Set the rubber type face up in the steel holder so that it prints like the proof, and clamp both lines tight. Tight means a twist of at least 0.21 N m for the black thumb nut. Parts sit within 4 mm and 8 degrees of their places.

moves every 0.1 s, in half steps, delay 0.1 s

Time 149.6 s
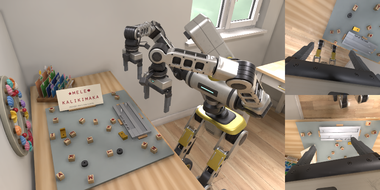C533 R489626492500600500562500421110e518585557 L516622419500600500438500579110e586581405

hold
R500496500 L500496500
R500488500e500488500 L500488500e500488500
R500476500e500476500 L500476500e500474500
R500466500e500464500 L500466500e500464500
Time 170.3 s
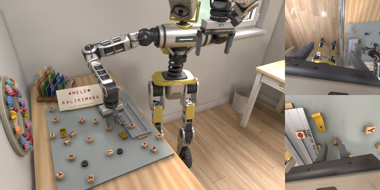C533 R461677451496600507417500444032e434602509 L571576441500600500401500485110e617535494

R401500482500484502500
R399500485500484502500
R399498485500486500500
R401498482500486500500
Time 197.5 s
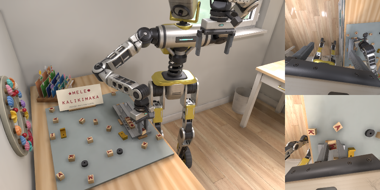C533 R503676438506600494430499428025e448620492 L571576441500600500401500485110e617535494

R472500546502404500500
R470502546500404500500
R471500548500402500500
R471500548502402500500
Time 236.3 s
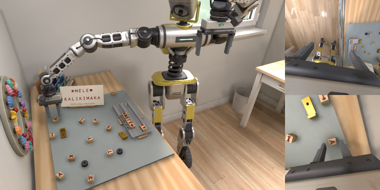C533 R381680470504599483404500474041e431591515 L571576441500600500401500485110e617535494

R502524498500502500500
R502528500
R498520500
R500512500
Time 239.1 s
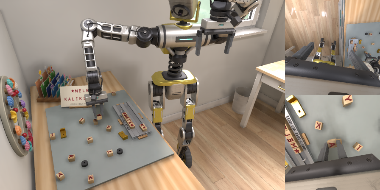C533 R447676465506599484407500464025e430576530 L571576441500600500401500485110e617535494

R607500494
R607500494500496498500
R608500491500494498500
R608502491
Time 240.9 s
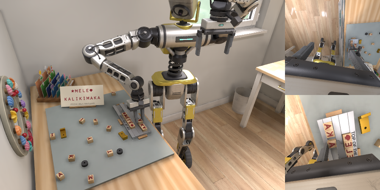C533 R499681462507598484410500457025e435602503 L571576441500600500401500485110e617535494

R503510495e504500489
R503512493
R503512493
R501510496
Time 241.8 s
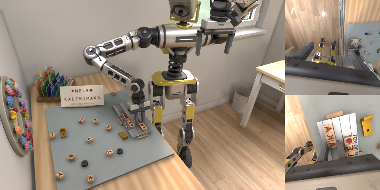C533 R500684460507598484410500456025e437603501 L571576441500600500401500485110e617535494

hold
hold
R500492502
R500478500
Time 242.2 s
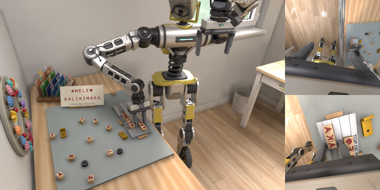C533 R500684460507598484410500456038e437603501 L571576441500600500401500485110e617535494

R500468500
R500464500
R500472500
hold
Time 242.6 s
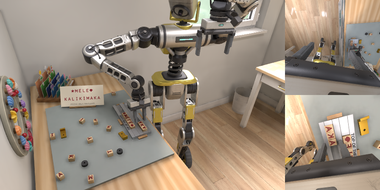C533 R500678460507598484410500457038e436600502 L571576441500600500401500485110e617535494

R500498500
hold
hold
B500500505
B500500517
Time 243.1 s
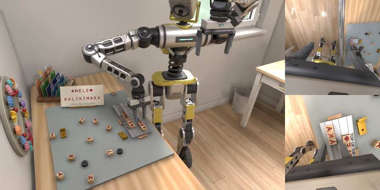C533 R500676460507598484410500456038e436600502 L571576441500600500401500485110e617535494

B500500534
R502500500 L504500499 B500500550
R504500499 B500500560
B500500564
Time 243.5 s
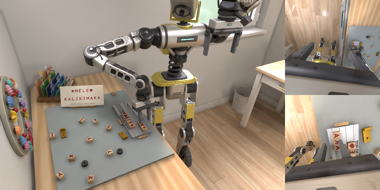C533 R508676455509598485414500448038e441600491 L581576443500600500403500476110e622535500

R502500500500498500500 L500500502 B500500561
R500500500 B500500553
B500500539
L498500498 B500500522
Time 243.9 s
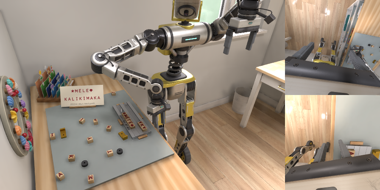C533 R527676448511598487426500433038e453600471 L600576449500600500409500458110e631535513

R498500500 B503500506
R496500501500502500500 L496500499 B512500499
B525500499
R501502496 B538500500
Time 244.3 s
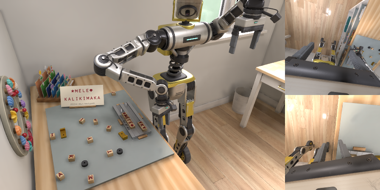C533 R531676446512598487428500431038e457600466 L604576449500600500411500455110e633535514

B549500500
B556500500
B561500501
B563500501
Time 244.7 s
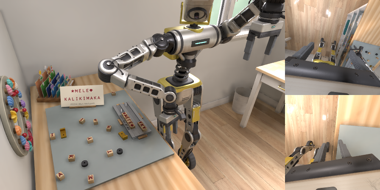C533 R540676428512598487428500431038e466600448 L613576431500600500411500455110e641535496

B561500500
B557500500
B550500500
B540500500
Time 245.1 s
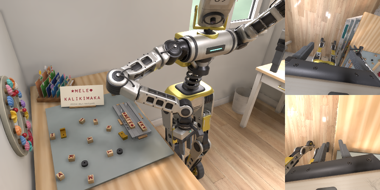C533 R552677404512599487428500431038e478600424 L626577407500600500411500455110e654535472

B529500500
B516500500
B505500498
B499500489
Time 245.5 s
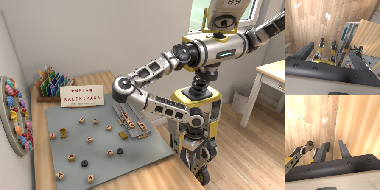C533 R558677391512599487428500431038e484600412 L632577395500600500411500455110e660535460

B498500476
R498500500 B500500463
B501500452
L498500498 B501500442
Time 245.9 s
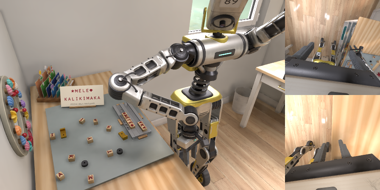C533 R551676394511598486423500436038e479600419 L625576393500600500408500461110e657535456

R498500500 B500500434
B500500428
B500500425
B500500424
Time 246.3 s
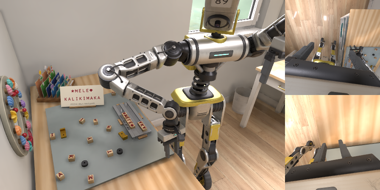C533 R532676402508598485413500452038e466600441 L604576387500600500402500479110e648535442

B500500426
L500500500 B500500431
B500500438
B500500447
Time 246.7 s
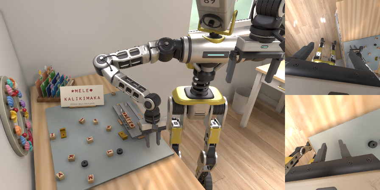C533 R513676416505598483404500472038e457600469 L579576385500600500400500501110e634535430

B500500457
L502500500 B500500469
R502500500 B500500482
hold
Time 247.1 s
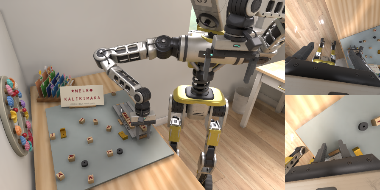C533 R503676427502598483401500485038e454600486 L564576387500600500401500515110e625535424

R502500498 L504500499
L502500500
L500500500
hold
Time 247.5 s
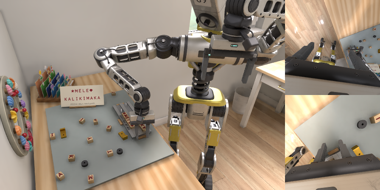C533 R502676427502598483401500486038e454600487 L564576387500600500401500516110e625535423

hold
hold
R485500487504486501503
R468500470509468502500
R448500451511452504500
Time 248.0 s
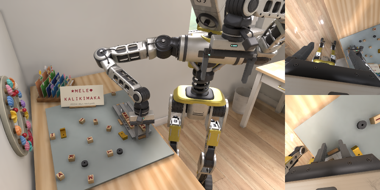C533 R501676426502599484402499483040e454600487 L564576387500600500401500516110e625535423

R435502439513438506500
R428500432516432507500
R426500431514430510500
R424500431512430512500
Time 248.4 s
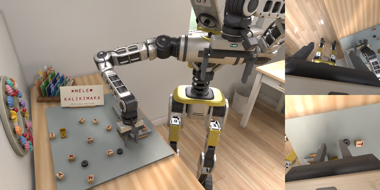C533 R488677414503600495417500444041e456602479 L564576387500600500401500516110e625535423

R424500431511430514500
R421500430509430517500
R421500430507430517500
R421500428503430518500
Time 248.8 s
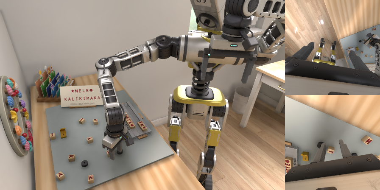C533 R472677399494600503456500410041e460605466 L564576387500600500401500516110e625535423

R421500428501432518500
R428502432499438518500
R440504442499446516500
R457510457498460511500
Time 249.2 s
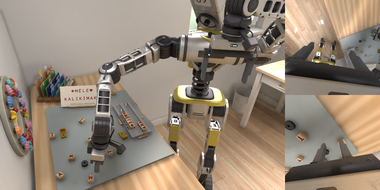C533 R456677384481598500504500400041e466606454 L564576387500600500401500516110e625535423

R473516475497474507500
R485516487499486504500
R493510495
hold
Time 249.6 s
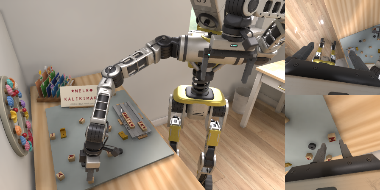C533 R449679377477597494525500403041e470607450 L564576387500600500401500516110e625535423

R498502500
hold
hold
R504514501498502500500
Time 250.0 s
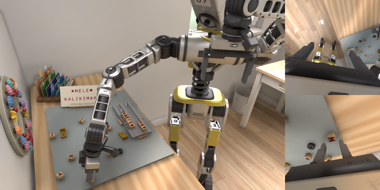C533 R449680377477597494525500403041e470607449 L564576387500600500401500516110e625535423

R504526501498504500500
R502528502
R500520500
R500512500
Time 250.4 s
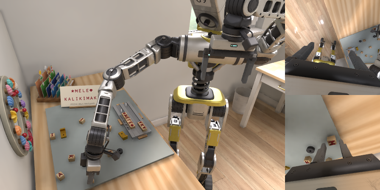C533 R449684377476597494524500403041e471609449 L564576387500600500401500516110e625535423

R502504500500500500460
hold
R500500500
hold
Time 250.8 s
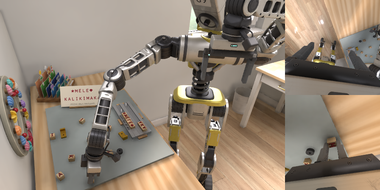C533 R449686377476597494524500403025e471610449 L564576387500600500401500516110e625535423

R500498500
R500480500
R500460502
R504454509500504500500
R510458522500510500500
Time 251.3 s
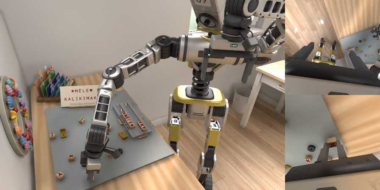C533 R449680378476597494523500403025e470608450 L564576387500600500401500516110e625535423

R520474543500518500500
R530488561502526500500
R539498578502534500500
R546500589500538500500
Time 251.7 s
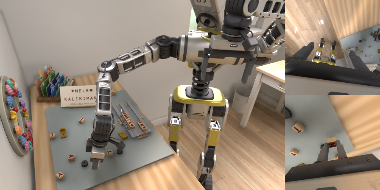C533 R455675388475597498508500400025e464605458 L564576387500600500401500516110e625535423

R548502593500540498500e473484558
R548502593502542498500
R546502593502542500500
R548502593502540500500
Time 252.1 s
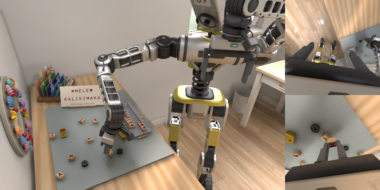C533 R465675408476597505478499402025e458602470 L564576387500600500401500516110e625535423

R548502593500540498500
R548502593500540498500
R549502594502540500500
R548500593502542500500
